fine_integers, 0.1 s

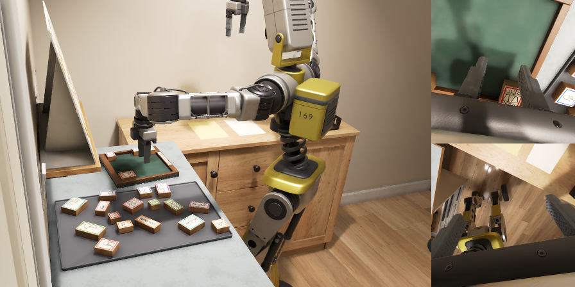R 387 -254 450, 0 0 -100, 0 -100 0, 110. L 427 291 70, 1 0 -100, -87 50 -1, 43. Base. Camera -419 1330 756, 43 -80 -42, -86 -50 7
38694,-25394,45047,-31406,26,5,11000,42661,29087,7020,-15714,27122,-85,4275,0,0,0

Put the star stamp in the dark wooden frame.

38643,-25365,45077,-31414,14,-4,11000,37548,33749,7020,-15726,27167,-12,4275,-9,-2,0
